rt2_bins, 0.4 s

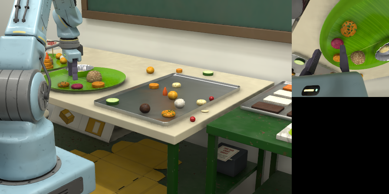R 489 328 61, 0 1 -100, 46 89 1, 53. Camera -417 -755 435, 73 60 -32, 63 -77 0

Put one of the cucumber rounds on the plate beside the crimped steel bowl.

0 124 56 133 128 129 108 69
